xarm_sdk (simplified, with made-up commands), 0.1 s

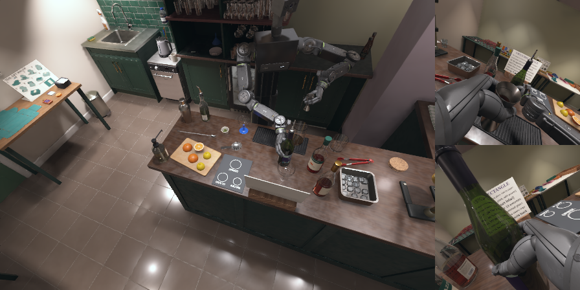R 720 1 133, 78 53 -33, 57 -82 2, 65, tips 12 4 105, 17 82 104, 3 80 106, -11 81 103, -24 80 90. L 457 141 275, 13 -88 -46, -98 -19 8, 5, tips 13 -28 104, 20 -48 105, 5 -44 104, -9 -36 47, -18 -36 43. Base. Camera 1430 -316 1141, -61 -8 -79, 0 99 -10
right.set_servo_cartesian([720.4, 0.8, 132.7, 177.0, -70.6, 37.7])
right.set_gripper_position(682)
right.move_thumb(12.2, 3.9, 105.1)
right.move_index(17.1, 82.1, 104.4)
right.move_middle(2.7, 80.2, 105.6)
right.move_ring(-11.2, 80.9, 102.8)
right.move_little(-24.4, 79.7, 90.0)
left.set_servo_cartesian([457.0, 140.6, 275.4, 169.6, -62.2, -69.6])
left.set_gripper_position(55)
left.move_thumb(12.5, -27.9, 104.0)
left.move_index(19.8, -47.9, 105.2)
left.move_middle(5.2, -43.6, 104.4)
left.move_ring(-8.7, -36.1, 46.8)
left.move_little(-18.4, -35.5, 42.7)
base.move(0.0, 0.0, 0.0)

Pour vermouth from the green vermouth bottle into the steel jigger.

right.set_servo_cartesian([719.5, 0.2, 127.7, 176.5, -70.4, 38.2])
right.set_gripper_position(523)
right.move_thumb(18.6, 62.8, 83.0)
right.move_index(17.7, 62.6, 105.6)
right.move_middle(3.8, 57.5, 102.4)
right.move_ring(-10.8, 71.2, 103.7)
right.move_little(-25.3, 79.6, 89.6)
left.set_servo_cartesian([456.1, 140.5, 276.0, 169.7, -62.2, -69.7])
left.set_gripper_position(0)
left.move_thumb(15.1, -38.0, 101.6)
left.move_index(18.3, -40.4, 102.7)
left.move_middle(5.0, -42.2, 103.6)
left.move_ring(-8.8, -36.3, 46.4)
left.move_little(-17.9, -35.1, 42.6)
base.move(0.0, 0.1, 0.0)
